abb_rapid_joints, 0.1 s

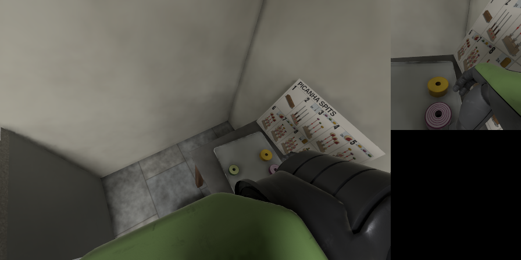R joints -48 51 64 31 89, 166 -509 67, 21 42 -88, 89 -45 0, 67, tips 15 6 124, 24 88 125, 7 88 125, -10 40 66. Torso joints 816. Base. Camera 111 -27 834, 46 -20 -87, -40 -92 0
MoveAbsJ [-47.7,51.5,63.6,31.0,89.0], vmax, fine, tool0;
g_MoveTo 67.1;
Set_thumb [15.3,5.8,124.4];
Set_index [23.6,87.6,125.4];
Set_middle [6.6,88.1,125.3];
Set_ring [-9.7,40.4,65.9];
Set_torso [815.5];
Set_base [0.0,0.0,0.0];

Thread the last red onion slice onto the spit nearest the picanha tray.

MoveAbsJ [-47.5,51.3,64.0,30.3,89.2], vmax, fine, tool0;
Set_thumb [15.4,5.5,124.4];
Set_index [23.6,87.5,125.4];
Set_middle [6.6,87.9,125.9];
Set_ring [-9.9,39.7,66.7];
Set_base [-0.1,0.0,0.0];
